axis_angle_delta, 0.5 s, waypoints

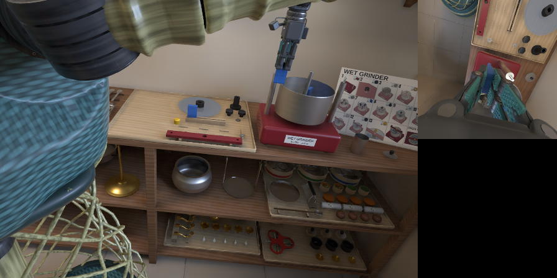R 800 -211 326, -1 0 -100, 83 56 -1, 13. Base. Camera -119 -574 581, 69 49 -54, 63 -77 10

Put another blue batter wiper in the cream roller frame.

position: 8.4 -1.7 -2.7; rotation: -0.29 -0.53 -0.80 1.2; gripper: 0.0
base: 0.0 0.0 0.0
